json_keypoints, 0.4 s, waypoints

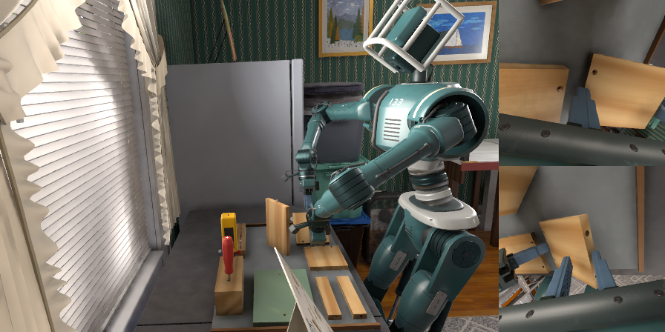R 335 -194 848, 0 28 -96, -2 -96 -28, 31. L 337 -74 774, 0 -61 -79, -2 -79 61, 0. Base. Camera 555 1122 1351, 0 -97 -23, -100 1 -4
{"right": {"points": [335.2, -228.3, 963.4, 335.7, -169.9, 855.5, 334.7, -218.9, 841.1]}, "left": {"points": [337.8, -0.7, 869.6, 337.3, -81.7, 780.5, 337.6, -65.8, 768.3]}, "base": [0.0, 0.0, 0.000]}

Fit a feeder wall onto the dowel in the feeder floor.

{"right": {"points": [336.1, -151.4, 1007.0, 336.4, -117.4, 889.1, 335.4, -167.8, 885.4]}, "left": {"points": [337.2, 2.4, 861.3, 336.9, -84.5, 778.0, 337.2, -69.6, 764.7]}, "base": [-0.1, -0.1, 0.000]}
